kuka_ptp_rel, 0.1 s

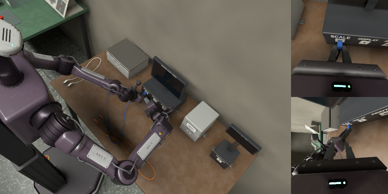R joints 29 57 -37 83 -50 26 -77, 558 -225 963, 35 81 -47, 12 -54 -83, 30. L joints 52 -7 -84 50 -11 -57 -86, 625 -123 852, 70 0 -71, 0 -100 0, 15. Torso joints 806. Base. Camera 37 -641 2069, 41 34 -85, 73 -68 8

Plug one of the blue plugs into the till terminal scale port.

L: PTP_REL {A1 0.27, A2 -0.76, A3 -0.39, A4 -1.54, A5 0.58, A6 0.46, A7 0.00}
L: GRIP(0.0)
